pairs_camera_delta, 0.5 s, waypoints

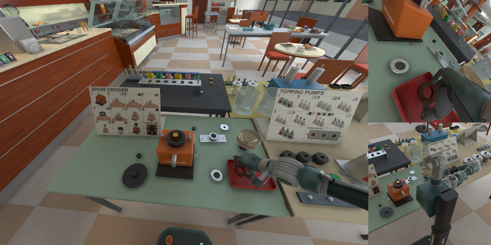R 278 231 599, 0 70 72, -42 -65 63, 31, tips 16 15 111, 16 78 111, 6 45 63, -10 43 56, -22 41 51. Base. Head 6 46. Camera 632, 0 -70 -72

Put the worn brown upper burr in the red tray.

position x=+0 y=+8 z=+8 rotation rx=-0.5 ry=+0.1 rz=+0.7 grip=-15 thumb thumb_x=+0 thumb_y=+13 thumb_z=-4 index index_x=+1 index_y=-11 index_z=-3 middle middle_x=+0 middle_y=+0 middle_z=+1 ring ring_x=+0 ring_y=-1 ring_z=+0 little little_x=+1 little_y=+0 little_z=+1 | base forward=+0 left=-1 turn_left=+0.0
